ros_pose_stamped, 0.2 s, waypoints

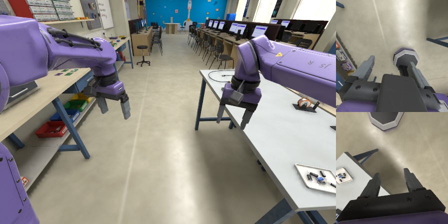R 533 -47 198, 0 0 -100, 8 100 0, 65. L 460 366 183, 0 0 -100, 0 -100 0, 94. Base. Camera 133 32 488, 76 28 -59, 34 -94 0
right_pose: {position: {x: 0.5329, y: -0.0474, z: 0.1976}, orientation: {x: 0.041, y: 0.999, z: 0.000, w: 0.000}}
right_gripper: {position: 0.0645}
left_pose: {position: {x: 0.4598, y: 0.3662, z: 0.1827}, orientation: {x: 1.000, y: 0.000, z: 0.000, w: 0.001}}
left_gripper: {position: 0.0940}
base: {forward: 0.0000, left: 0.0000, turn_left: 0.000}

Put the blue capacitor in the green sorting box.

right_pose: {position: {x: 0.5356, y: -0.1039, z: 0.1944}, orientation: {x: 0.205, y: 0.979, z: 0.000, w: 0.000}}
right_gripper: {position: 0.0620}
left_pose: {position: {x: 0.4598, y: 0.3652, z: 0.1832}, orientation: {x: 1.000, y: 0.000, z: 0.000, w: 0.000}}
base: {forward: 0.0001, left: 0.0000, turn_left: 0.000}
